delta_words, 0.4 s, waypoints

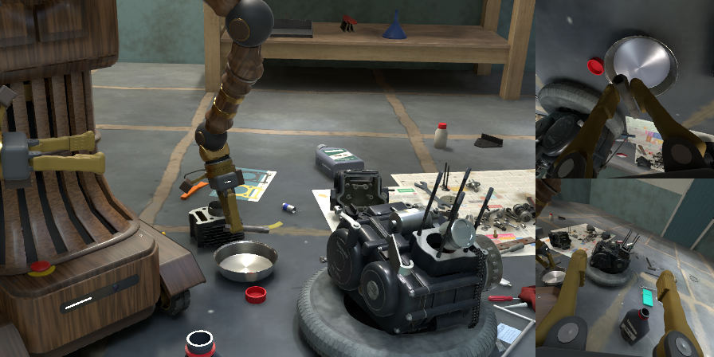R -254 334 893, 93 7 36, 36 -5 -93, 100. L -67 666 1318, 25 94 -25, -32 32 89, 17. Camera 791, 1 39 92, 100 -2 0

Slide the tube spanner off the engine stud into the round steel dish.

R tipaway 0 L left 2 down 21 near 1 tipaway 0 close 17
